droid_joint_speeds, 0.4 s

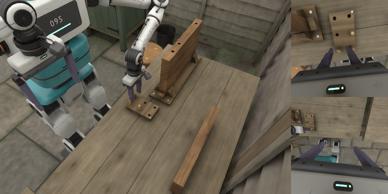R joints 117 46 -83 124 -59 100 -97, 310 -160 1123, 0 0 -100, 0 -100 0, 128. L joints 73 49 -108 122 63 -71 85, 324 186 777, 0 0 -100, 9 -100 0, 56. Torso joints 388. Base. Camera 762 -316 1596, -37 50 -78, 80 60 0

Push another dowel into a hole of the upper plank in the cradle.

[0.00, 0.00, 0.00, 0.00, 0.00, 0.00, 0.00, 0.00, 0.00, 0.00, 0.00, -0.01, 0.00, 0.00, -0.02, 0.88, 0.000, 0.000, 0.000, 0.000]
